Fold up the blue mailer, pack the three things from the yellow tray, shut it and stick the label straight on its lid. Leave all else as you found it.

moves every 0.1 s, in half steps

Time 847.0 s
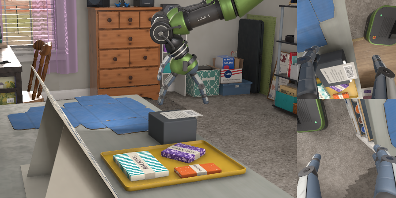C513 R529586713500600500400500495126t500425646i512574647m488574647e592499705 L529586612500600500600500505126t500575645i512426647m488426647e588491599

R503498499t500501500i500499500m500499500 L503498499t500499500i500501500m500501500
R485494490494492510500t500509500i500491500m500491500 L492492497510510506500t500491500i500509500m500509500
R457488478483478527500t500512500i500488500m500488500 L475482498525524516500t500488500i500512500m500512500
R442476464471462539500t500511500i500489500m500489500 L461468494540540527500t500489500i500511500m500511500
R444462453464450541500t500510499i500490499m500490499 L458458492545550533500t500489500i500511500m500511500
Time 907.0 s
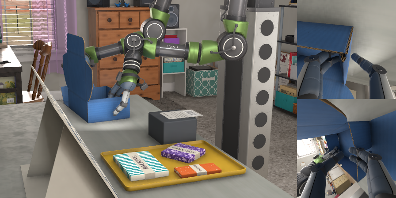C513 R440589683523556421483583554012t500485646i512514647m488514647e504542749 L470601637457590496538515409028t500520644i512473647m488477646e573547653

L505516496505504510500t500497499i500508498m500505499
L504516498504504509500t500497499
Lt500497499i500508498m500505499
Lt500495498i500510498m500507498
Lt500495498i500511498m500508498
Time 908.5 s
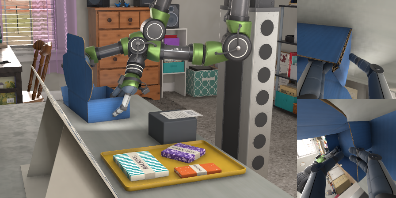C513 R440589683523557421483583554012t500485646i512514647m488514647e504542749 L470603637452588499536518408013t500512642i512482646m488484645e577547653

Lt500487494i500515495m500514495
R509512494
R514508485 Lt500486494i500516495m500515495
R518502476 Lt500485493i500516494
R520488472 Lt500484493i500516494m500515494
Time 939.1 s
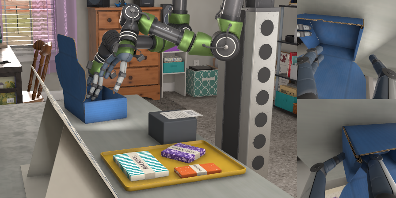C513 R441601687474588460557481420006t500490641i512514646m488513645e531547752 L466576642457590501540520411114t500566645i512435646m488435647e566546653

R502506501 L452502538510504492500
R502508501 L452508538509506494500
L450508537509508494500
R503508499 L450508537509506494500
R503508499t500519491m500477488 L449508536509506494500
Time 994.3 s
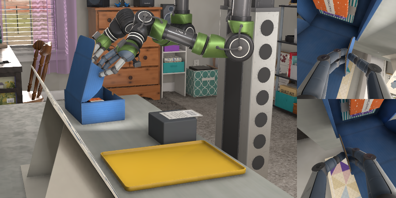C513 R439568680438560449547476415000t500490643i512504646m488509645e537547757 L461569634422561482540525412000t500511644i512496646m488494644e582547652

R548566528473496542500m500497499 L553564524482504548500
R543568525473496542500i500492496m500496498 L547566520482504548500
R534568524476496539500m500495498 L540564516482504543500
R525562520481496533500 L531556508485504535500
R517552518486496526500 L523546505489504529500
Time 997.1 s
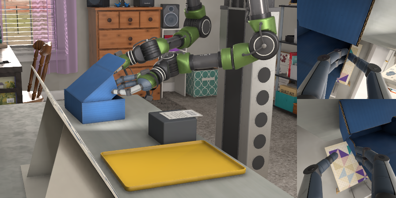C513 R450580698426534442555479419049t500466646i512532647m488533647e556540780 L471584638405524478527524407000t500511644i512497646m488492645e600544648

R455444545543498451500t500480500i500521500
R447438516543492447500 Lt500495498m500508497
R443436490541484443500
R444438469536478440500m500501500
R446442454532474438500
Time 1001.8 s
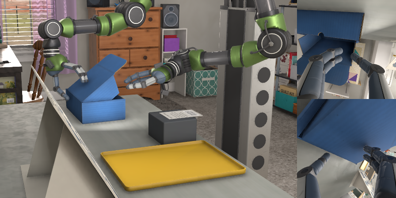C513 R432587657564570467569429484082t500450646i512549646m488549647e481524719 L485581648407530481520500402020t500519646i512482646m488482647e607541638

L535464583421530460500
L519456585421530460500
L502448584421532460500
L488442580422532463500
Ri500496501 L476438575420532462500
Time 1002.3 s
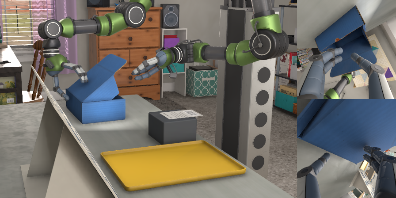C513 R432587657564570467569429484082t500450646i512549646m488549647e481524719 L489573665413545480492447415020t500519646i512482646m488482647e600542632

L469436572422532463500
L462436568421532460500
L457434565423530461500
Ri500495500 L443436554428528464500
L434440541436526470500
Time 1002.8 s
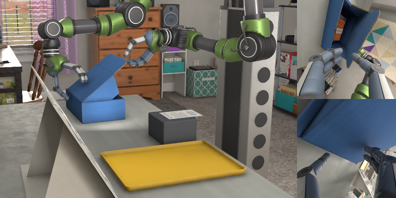C513 R432587657564570467569429484082t500450646i512549647m488549647e481524719 L481560678422555470459419457020t500519646i512482646m488482647e591545640

L445458524456518480500
hold
L490490505
hold
hold
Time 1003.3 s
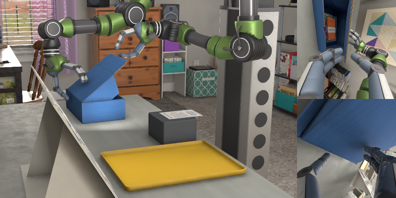C513 R432587657564570467569429484082t500450646i512549647m488549647e481524719 L474555681424556466449417477020t500519646i512482646m488482647e587546645

hold
L484520488
L468538480500502500500
L463544477
L470532484
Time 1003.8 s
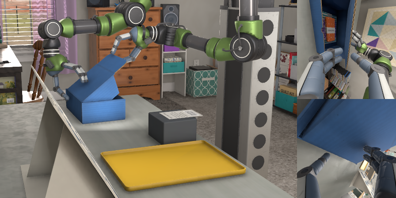C513 R432587657564570467569429484082t500450646i512549647m488549647e481524719 L469560678424556466449417477020t500519646i512482646m488482647e587546646

L485518490
hold
L500502500
Lt500496500i500503500m500504500
Lt500495500i500504500m500505500
Lt500495500m500505500
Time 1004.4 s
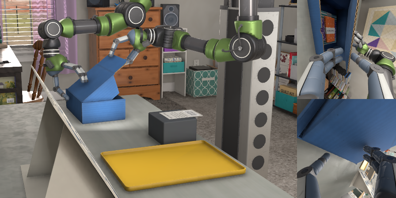C513 R432587657564570467569429484082t500450646i512549647m488549647e481524719 L468562677424556467449417477015t500517646i512484646m488485647e587546647

Lt500495500i500504500m500505500
Lt500501500i500504500m500505500
Lt500501500i500504501m500505500
Li500504501m500505500
Li500505500m500506500
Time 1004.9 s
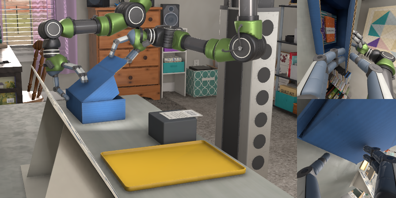C513 R432587657564570467569429484082t500450646i512549647m488549647e481524719 L468562677424556467449417477008t500515646i512489647m488491647e587546647

Li500506500
Lt500495498i500504498m500503498
Lt500484494i500511495m500510495
Lt500495500i500502500m500501500
Lt500494497i500505498m500506497
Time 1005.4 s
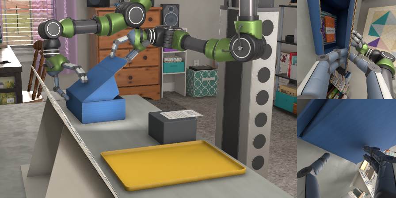C513 R432587657564570467569429484081t500450646i512548647m488549647e481524719 L468562677424556467449417477000t500512645i512495646m488495647e587546647

Lt500483491i500515493m500516492
Lt500472482i500524486m500526485
Lt500472482i500523486m500525485
R503500502t500499500i500497500 L502500501499500502500t500472482i500523486m500525485
R505498508501508498500t500504500i500495500m500497500 L504504500493500515500
R507496511499516497500t500511499i500491500m500491500 L506510502487500528500
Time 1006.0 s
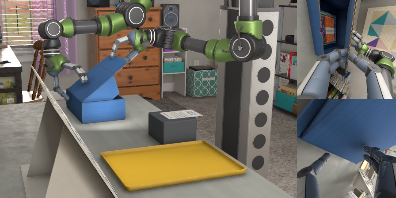C513 R433587657564569466568429482079t500451646i512547646m488548647e481524720 L468562677422553466452415478000t500510644i512497645m488497646e587546646

R504492512497524493500t500523497i500482499m500482499 L504514500482500540500
R502490508496526491500t500527496i500478498m500478498 L500518500481500545500
R501490506496526488500t500495500i500503500m500504500 L496528500484500540500
R505494503496522488500t500489501 L491540499488500530500
R505496503497518489500t500486501 L484546495i500521488m500523487
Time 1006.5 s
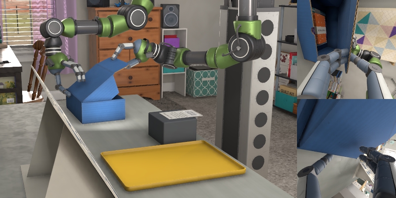C513 R432584658560565454561425474069t500455645i512542647m488541647e483527723 L468565678412528461475404488000t500512644i512498644m488498645e586546647

R505502503497516489500t500490500 L476546490
R504506505499512490500i500502500 L467546484500500500500
R504506505499508490500t500498500 L464546482502500494500t500478488i500517491m500518491
R505504503502502494500t500501500 L472546487504500490500t500493498i500507497m500507497
R508502503503496499500t500501500i500499500 L485546493505500484500t500502501i500502498m500502498
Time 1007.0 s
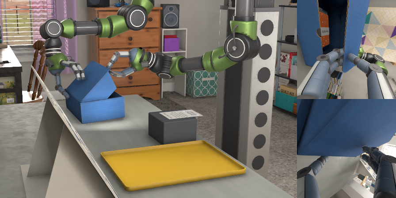C513 R431584658560562449557423472080t500448645i512545647m488545647e483527724 L464573676412527461476404489000t500510642i512493648m488493648e582547650

R509502501505488503500t500509500i500495500m500495500 L489546495509500478500t500504501i500502497m500501497
R511504502507482507500t500513501i500492500m500492500 L485544493514500471500t500505502i500502497m500502497
R509508501508478510500t500511501i500495500m500495500 L482538491515500465500t500504502i500503497m500502497
R511510502508478510500t500505500i500502500m500503500 L484532492515500465500t500506503i500497497m500497497
R511508502505484508500t500499500i500504500m500508500 L490520494512500474500t500506502i500494498m500494498
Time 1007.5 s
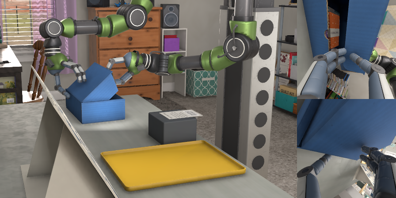C513 R432585658561567458564427476071t500454646i512544647m488540647e483526722 L462580675418543463461410482009t500517643i512491646m488491646e582547651

R511504502502490504500i500504500m500508500 L497510498t500508503i500492500m500493500
Rt500497500i500504500 Lt500509503i500495501m500496501
R506502502t500498500i500504500 Lt500508503m500498501
Rt500498500 L498500499501500498500t500508502i500499501
Ri500504501 Lt500508502
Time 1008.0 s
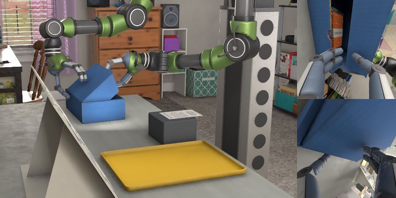C513 R432586658562568461565428478080t500450646i512547646m488548647e482526722 L461582675421550465455413479022t500522646i512483646m488483646e582547651

hold
Rt500501500
hold
hold
R509506501502490508500t500499500i500502500m500502500 L505506503503500492500t500505501
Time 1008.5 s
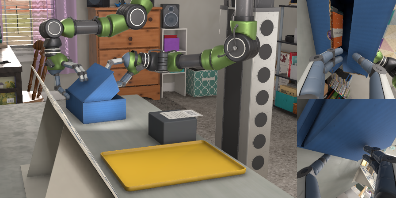C513 R432586658562568461565428478081t500451646i512549647m488548647e482526722 L461582675421550465455413479023t500524646i512483646m488483646e582547651

R511510502505482515500 L509514508507498485500
R514512504505478518500i500502500 L512522507508498479500
R514512504504480519500 L512526507509500478500
R514512504503484518500 L510528506509500478500t500503500
R512512503503488518500i500499501 L510530506510500480500
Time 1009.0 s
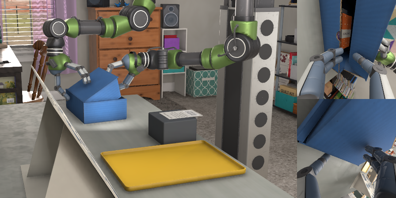C513 R434588659559575470575436484084t500450646i512553646m488549647e485527721 L464587676428562468444421475022t500524646i512486646m488485646e582547650

R512512503504488517500i500498501 L510530506507500485500t500498500
R511512505502490515500i500497501 L508530505505500489500t500492498i500502500m500503500
R510512504503492511500 L505526503t500481492i500508497m500508497
Ri500496500 Lt500474488i500511495m500512495
Ri500496500 L500512500t500485494i500504499m500504499
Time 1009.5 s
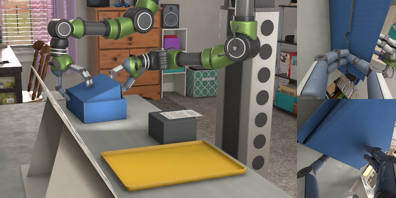C513 R435589659554580474580441487084t500450646i512553647m488549647e489530722 L465591677432566469440425472000t500505639i512498640m488498640e582547650

Ri500495500 Lt500498501i500496503m500496503
Ri500494500 Lt500513507i500484507m500484507
Li500483507m500482507
Ri500493501 L511504505t500513505i500480507m500482506
L531496515t500510503i500493502m500494501
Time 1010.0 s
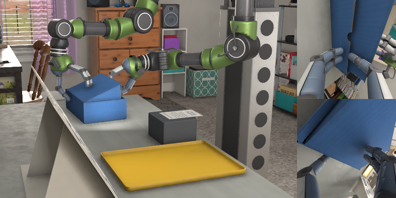C513 R435589659554580474580441487084t500450646i512553646m488549647e489530722 L466592677432567469439426472015t500514644i512482647m488482647e582547650

R503504502501496506500i500492501 L549478516511496497500t500516503i500493500m500494500
R506508502501492513500i500491501 L560452510526488493500t500515502
R508512503501488517500t500502500i500496500m500498500 L559434497547476489500t500508500
R510514504502488520500t500509500i500493500m500494500 L551432487565464487500t500500499
R510516504502490523500t500514499i500489500m500489500 L543440480578456485500t500496499
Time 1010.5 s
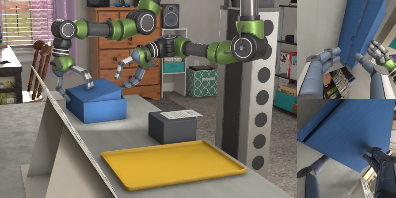C513 R435591659549584477585448490079t500453646i512552646m488546647e491531722 L476582678439577479441439447033t500527646i512477647m488477647e588546646

R508516503502494523500t500499500i500496500m500501500 L539448475584450487500
R510518504502494523500i500495500m500503500 L537452471585448492500
R509514501502496523500t500494500 L537456467585444497500
R508512503501496522500t500497500i500494501 L537462460584442501500
R506508502501498517500t500499500i500494501 L537468457583442503500
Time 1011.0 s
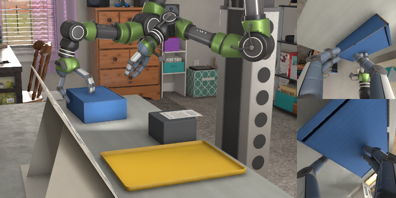C513 R436593659537591480592461493081t500451645i512550646m488547647e498535724 L484574672445583507468487406030t500524646i512477647m488477647e594545644

R503504502500498507500t500493500i500502501m500508500 L539474453583440507500
R500500500500498493500i500503501 L539478453582438509500
R497496501499496483500i500504501 L539484453580436512500
R492488497497494475500t500498500i500503501 L539488453577436513500
R490460505498494477500i500502500 L540492452576434515500
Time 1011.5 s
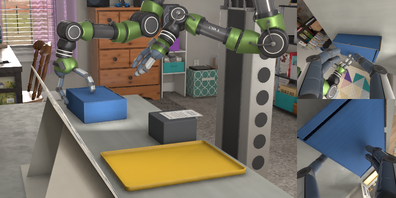C513 R435593659545587480588453495093t500444646i512554647m488554647e495534723 L491570663432569524508540409030t500524646i512477647m488477647e608542645

R485414516498496485500 L541496453576434517500
R471390543 L540498455574432521500
R448394571 L542502456573432522500
R426424600503510499500t500491500i500509500m500509500 L541502457572432524500
R408458617506530502500t500483500i500516500m500516500 L539504456572432524500
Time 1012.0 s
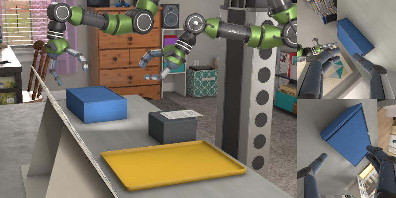C513 R427575670548585480586450494101t500440646i512559647m488559647e489531725 L498569653413546518532581451030t500524646i512477647m488477647e626535652

R397480626510550504500t500486501i500515500 L538506458571432526500
R395492630513564506500t500489499i500511499m500511499 L537508457572432529500
R397496629515570507500 L539514449564438526500
R400496626516572508500 L539522435551450520500
R400496626516572508500t500499500m500501500 L535522432534466514500
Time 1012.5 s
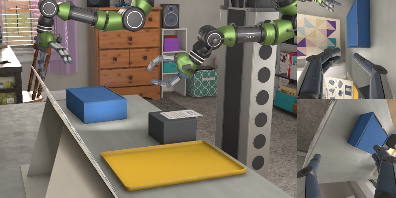C513 R405574695534589469576455453126t500426645i512573647m488573646e481529733 L505572642404527495527596504030t500524646i512477647m488477647e636526668

R397496626516572508500 L523516453518482509500
R396498628516572508500
R394496627515574510500 L504502493
R413496608514564509500
R444496571510542506500
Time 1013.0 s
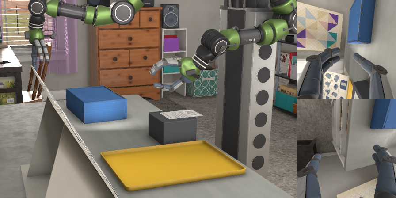C513 R385573719513593466546464419126t500426645i512573646m488573646e471523740 L507573638404525491524597510030t500524646i512477647m488477647e632526681

R475498536
hold
hold
hold
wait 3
R504496498
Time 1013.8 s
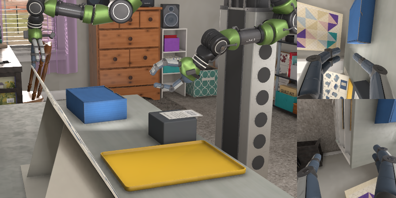C513 R383573722510594467543466416126t500426645i512573646m488573646e469521741 L507573638404525491524597510030t500524646i512477647m488477647e632526681

L503500499
hold
hold
hold
B499502500
B495510500
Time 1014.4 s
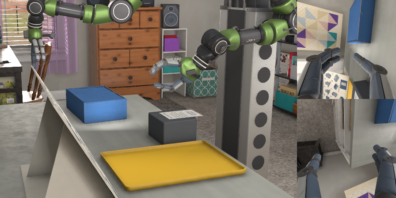C513 R383573722511594467543466416126t500426645i512573646m488573646e469521741 L507573638404525491524597510030t500524646i512477647m488477647e632526681

R503498499 B489523500
B483536500
B478546500
B474553501
B472558501
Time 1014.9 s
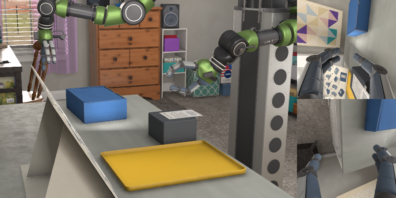C513 R399573708510594467543466416126t500426645i512573646m488573646e486522728 L523573625404525491524597511030t500524646i512477647m488477647e647525669

B471559500
B472557500
B475552500
B479544500
B484534500
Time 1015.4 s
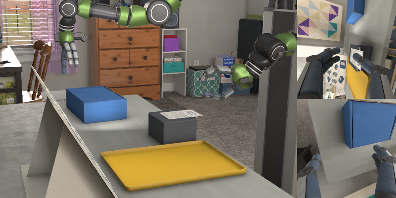C513 R423573688510594468543466416126t500426645i512573646m488573646e509521708 L548573604403525491524597511030t500524646i512477647m488477647e672526648

B489522500
hold
hold
hold
hold
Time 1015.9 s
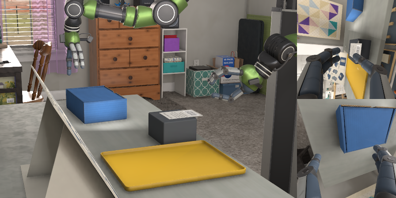C513 R428573685510594467543466416126t500426645i512573646m488573646e514521704 L552573601404525491524597510030t500524646i512477647m488477647e677526644

hold
hold
hold
hold
hold
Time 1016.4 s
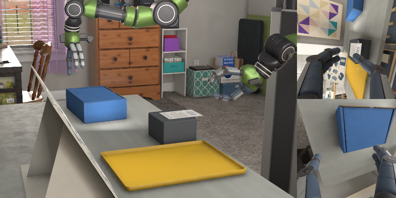C513 R428573684510594467543466416126t500426645i512573646m488573646e514521704 L553573601404525491524597510030t500524646i512477647m488477647e677526644

hold
L500546500
L498586499
L501586498
L501554498
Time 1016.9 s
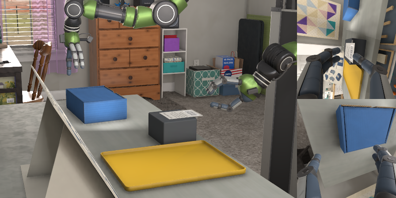C513 R428573685511594467543466416126t500426645i512573646m488573646e514521704 L552583601403525491524597510030t500524646i512477647m488477647e675527643

hold
hold
hold
hold
L474522488t500498499i500502499m500503499
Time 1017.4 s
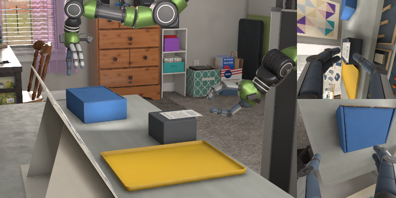C513 R428573685511594467543466416126t500426645i512573646m488573646e514521704 L552585601404525491524597510030t500524646i512477647m488477647e674528643

L447540476t500495499i500505499m500505499
L432542469t500499500i500501500m500501500
L436528470t500497499i500503499m500503499
L453512477t500498501i500502501m500502501
L469504485t500499500i500501500m500502500
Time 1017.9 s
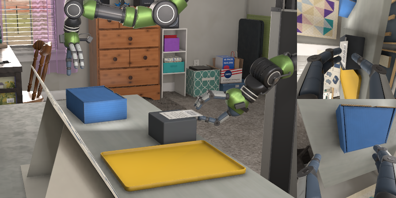C513 R427573685511594467543466416126t500426645i512573646m488573646e514521704 L541592596404525491524597510023t500521645i512480646m488481646e664535636

Lt500496499i500503499m500503499
L495500497t500496500i500505500m500505500
hold
hold
Lt500497500i500504500m500505500
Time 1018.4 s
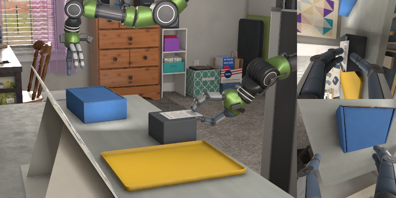C513 R428573685511594467543466416126t500426645i512573646m488573646e514521704 L539592595404525491524597510015t500517645i512484646m488485647e662536635

Lt500496500i500505500m500505500
L502498501m500505500
Lt500496500i500505500m500505500
Lt500496500i500505500m500505500
Lt500496500i500505500m500505500
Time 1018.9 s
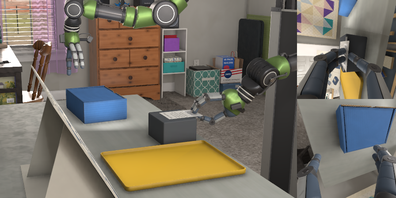C513 R428573685511594467543466416126t500426645i512573646m488573646e514521704 L539592595404525491524597510003t500511645i512491647m488492647e663536635

Lt500496500i500505500m500501499
Lt500496500m500500499
L504490500t500499500i500501500m500504499
L505474503t500497498i500503498m500507498
L510434514t500494497i500506497m500509497
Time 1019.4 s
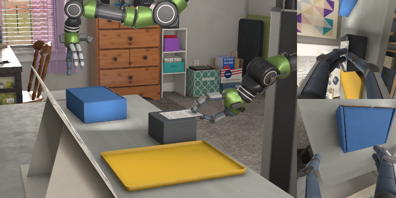C513 R428573685511594467543466416126t500426645i512573646m488573646e514521704 L539591595404525491524597510000t500509646i512494647m488492647e663536635

L507400530t500492496
L480392554
L443404573499498502500m500505498
L405438584
L381464591
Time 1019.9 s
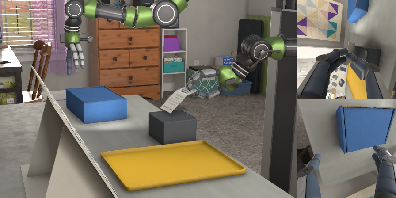C513 R428573685510594467543466416126t500426645i512573646m488573646e514521704 L533573605404525490524597510000t500508645i512495646m488495646e667536623

L371484592
L369492595500498500500
L370494598
L373496600500498500500
L375498601
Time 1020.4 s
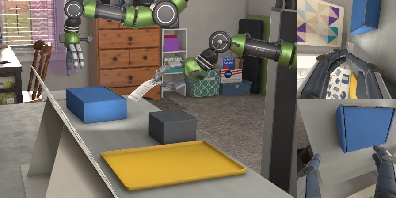C513 R428573685511594467543466416126t500426645i512573646m488573646e514521704 L506571624404525489523597510000t500508645i512495646m488495646e641545613

L377502602
L379504606500498500500
L381506610
L385508612
L386508613
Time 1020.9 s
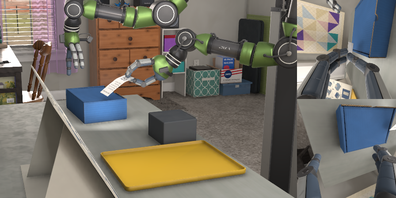C513 R427573685511594467543466416126t500426645i512573646m488573646e514521704 L482572644404524487523597510000t500508645i512495646m488495646e613546620

L388510611501500498500
L391508609
L411506588
L439504563
L469500535500500500500
